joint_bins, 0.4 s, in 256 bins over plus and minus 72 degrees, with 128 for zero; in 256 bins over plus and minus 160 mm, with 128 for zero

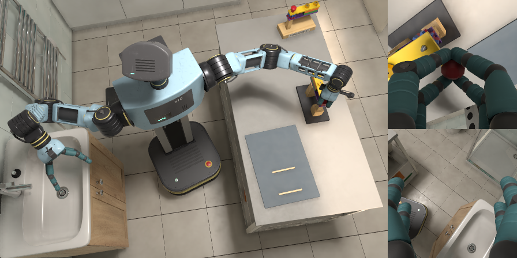R joints 106 134 -42 129 132 -98 78, 219 -406 1332, 66 16 -73, 34 -93 10, 112, tips 19 -66 131, 19 66 131, -19 66 131, -19 -66 131. L joints -18 62 43 79 60 -105 101, 304 653 1005, 1 -2 -100, 65 -76 2, 0, tips 20 5 130, 19 -8 130, -19 -7 130, -19 8 130. Torso joints 784. Base. Camera 668 -76 2379, -35 10 -93, 44 90 -7

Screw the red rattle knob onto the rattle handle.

128 128 128 128 128 128 128 255 128 128 128 128 128 128 128 128 128 128 128 128 128 129 130 117 125 132 120 0 128 128 128 128 128 128 128 128 128 128 128 128 128 128 128 128
